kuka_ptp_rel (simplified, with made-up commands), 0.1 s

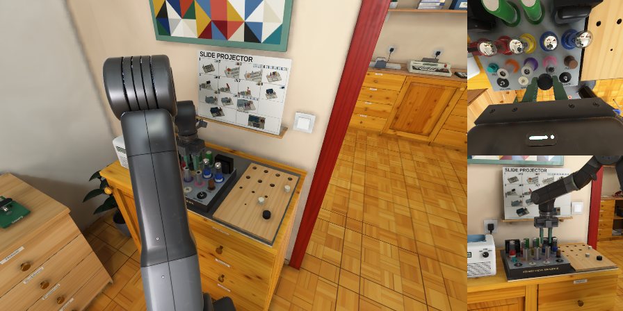R joints 8 41 72 0 67 42, 602 -142 157, 0 0 -100, -76 -65 1, 29. Torso joints 480. Base. Camera -87 -34 689, 75 -31 -58, -38 -92 0

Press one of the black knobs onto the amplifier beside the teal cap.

PTP_REL {A1 -2.04, A2 1.06, A3 -2.00, A4 0.00, A5 0.94, A6 2.04}
GRIP(0.8)
